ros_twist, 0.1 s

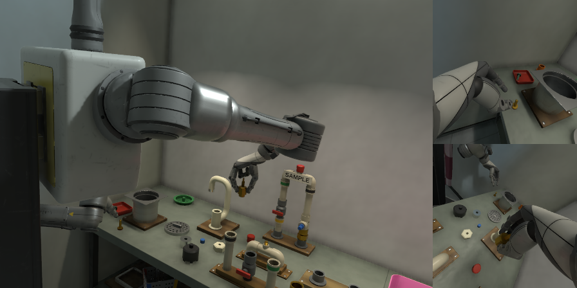R 637 59 208, -1 -1 -100, -54 84 0, 23, tips 15 30 134, 27 68 135, 6 70 135, -11 46 60. L 266 341 82, 64 16 -76, 23 -97 0, 11, tips 15 -31 134, 17 -71 136, 7 -47 80, -11 -44 71. Base. Camera -203 -706 633, 65 72 -23, 75 -65 9

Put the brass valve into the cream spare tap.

right_twist: {linear: {x: 0.000, y: 0.000, z: 0.000}, angular: {x: 0.00, y: 0.00, z: 0.00}}
right_gripper: {position: 0.008}
right_thumb: {thumb_x: 0.000, thumb_y: 0.000, thumb_z: 0.000}
right_index: {index_x: 0.000, index_y: 0.000, index_z: 0.000}
right_middle: {middle_x: 0.000, middle_y: 0.000, middle_z: 0.000}
right_ring: {ring_x: 0.000, ring_y: 0.000, ring_z: 0.000}
left_twist: {linear: {x: 0.047, y: 0.009, z: -0.056}, angular: {x: 0.00, y: 0.00, z: 0.00}}
left_gripper: {position: 0.011}
left_thumb: {thumb_x: 0.000, thumb_y: 0.000, thumb_z: 0.000}
left_index: {index_x: 0.000, index_y: 0.000, index_z: 0.000}
left_middle: {middle_x: 0.000, middle_y: 0.000, middle_z: 0.000}
left_ring: {ring_x: 0.000, ring_y: 0.000, ring_z: 0.000}
cmd_vel: {linear: {x: 0.000, y: 0.000}, angular: {z: 0.00}}
